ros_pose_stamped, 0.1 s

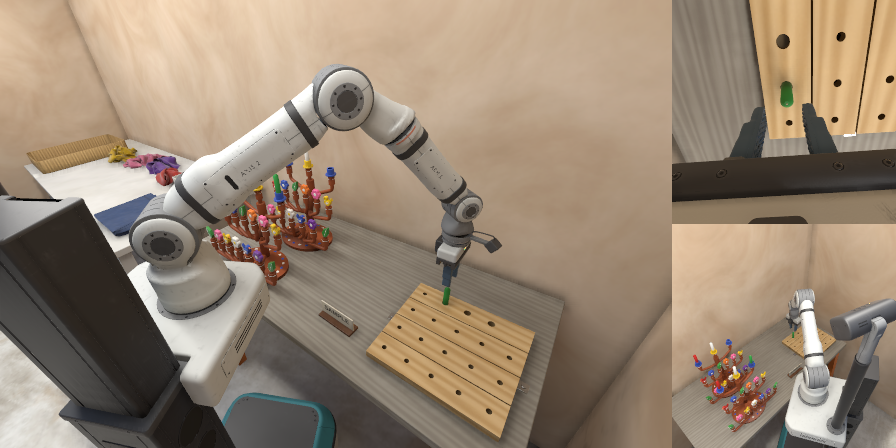R 298 -570 97, 0 -1 -100, -88 48 0, 36. Base. Camera -350 -426 667, 82 20 -53, 19 -98 -8
pose: {position: {x: 0.2983, y: -0.5698, z: 0.0968}, orientation: {x: 0.512, y: -0.859, z: 0.004, w: 0.002}}
gripper: {position: 0.0361}
base: {forward: 0.0000, left: 0.0000, turn_left: 0.000}

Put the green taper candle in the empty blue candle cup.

pose: {position: {x: 0.2956, y: -0.5684, z: 0.0736}, orientation: {x: 0.509, y: -0.861, z: 0.003, w: 0.002}}
